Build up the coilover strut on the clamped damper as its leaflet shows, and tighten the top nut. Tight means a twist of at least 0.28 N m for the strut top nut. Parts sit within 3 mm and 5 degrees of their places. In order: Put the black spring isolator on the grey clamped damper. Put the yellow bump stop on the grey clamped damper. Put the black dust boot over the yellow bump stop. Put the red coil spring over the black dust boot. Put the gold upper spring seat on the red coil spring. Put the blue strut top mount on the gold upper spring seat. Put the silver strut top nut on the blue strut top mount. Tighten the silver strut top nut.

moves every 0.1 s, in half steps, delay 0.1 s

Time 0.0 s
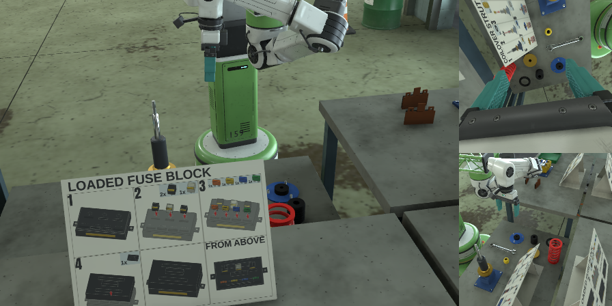C532 R482640583493600499498501600094e564615590

hold
R500494500
R500482500e500484500
R500468500e500466500
R499454501e500454500
R500446500e499450501
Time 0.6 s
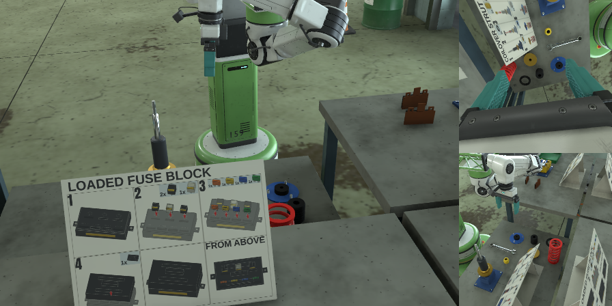C532 R482635583493600499498501600094e564612590

R500446500e499452501
R500454500e499456501
R499460501e500460500
R500462503e501460499
R500458500e501458499
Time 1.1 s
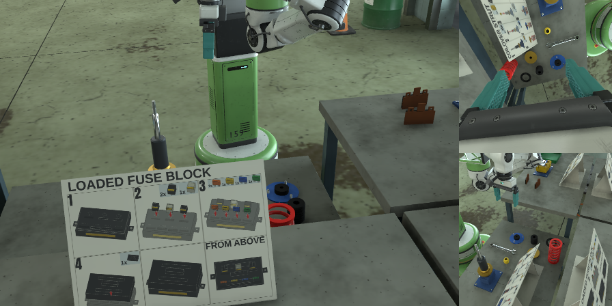C532 R482621583493600499498501600094e564597590

R500462500e501460499
R500474500e503470497
hold
hold
hold
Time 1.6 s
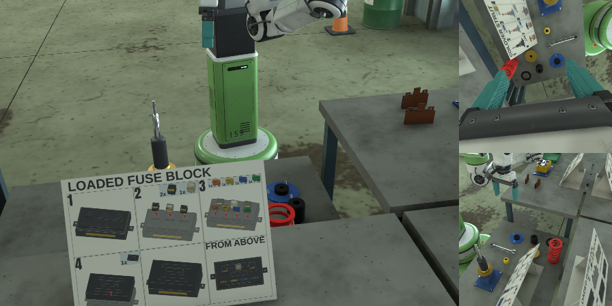C532 R482616583493600499498501600094e564591590

hold
hold
B500501500
B498506500
B495515500
B492524500
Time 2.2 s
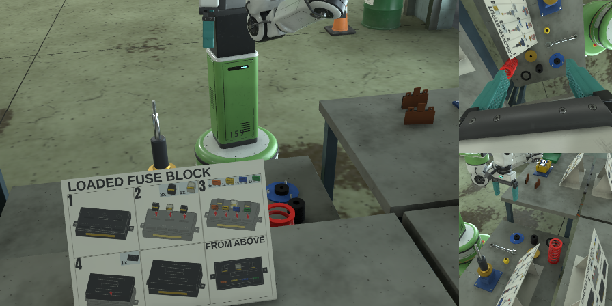C532 R483616584493600499498500600094e567591592

B489531500
B487537500
B486543500
B485546501
B484547501
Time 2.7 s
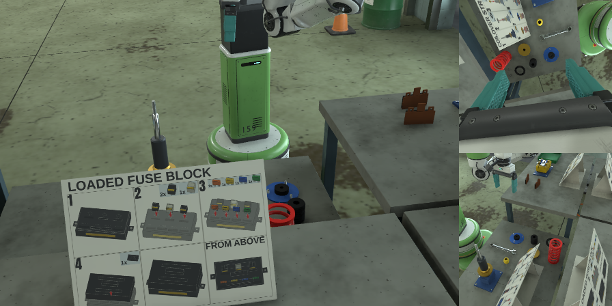C532 R499616595493600499498501600094e581591602

B485547500
B486544500
B487539500
B489533500
B491526500
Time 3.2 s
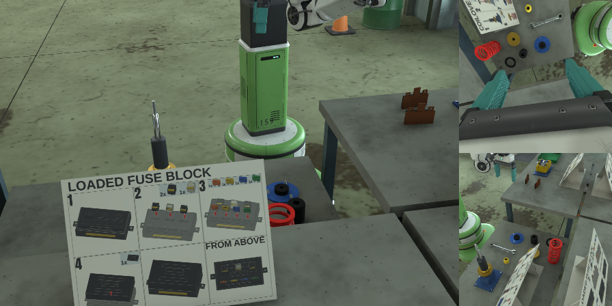C532 R520616610493600499497501600094e602591617

B494517500
hold
hold
hold
hold
